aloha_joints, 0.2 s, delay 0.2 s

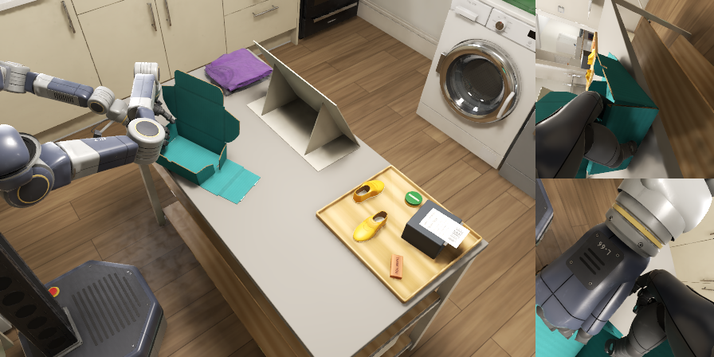R joints -14 71 -77 47 73 -67 -65, 526 149 76, 40 -22 -89, -39 84 -38, 50, tips 15 3 124, 15 91 125, 6 44 74, -10 40 66, -21 39 60. L joints 63 52 -110 99 48 -29 -42, 486 101 28, 53 4 -85, -18 98 -7, 12, tips 15 -31 124, 21 -60 125, 4 -56 125, -13 -53 122, -27 -57 109. Torso joints 600. Base. Camera 142 -994 1111, 38 53 -76, 81 -59 0
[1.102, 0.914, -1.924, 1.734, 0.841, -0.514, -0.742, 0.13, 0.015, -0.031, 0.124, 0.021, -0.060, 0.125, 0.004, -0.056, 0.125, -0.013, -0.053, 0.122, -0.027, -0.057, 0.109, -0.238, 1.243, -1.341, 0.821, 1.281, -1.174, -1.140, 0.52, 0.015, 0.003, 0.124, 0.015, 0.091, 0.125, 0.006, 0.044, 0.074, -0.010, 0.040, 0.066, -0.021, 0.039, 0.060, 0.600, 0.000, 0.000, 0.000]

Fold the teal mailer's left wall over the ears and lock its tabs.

[1.102, 0.913, -1.926, 1.731, 0.842, -0.511, -0.743, 0.00, 0.016, -0.048, 0.119, 0.021, -0.050, 0.123, 0.005, -0.050, 0.123, -0.012, -0.051, 0.120, -0.027, -0.057, 0.109, -0.291, 1.258, -1.364, 0.761, 1.307, -1.167, -1.201, 0.52, 0.015, 0.002, 0.124, 0.015, 0.091, 0.125, 0.006, 0.044, 0.074, -0.010, 0.040, 0.066, -0.021, 0.039, 0.060, 0.601, 0.000, 0.000, 0.000]
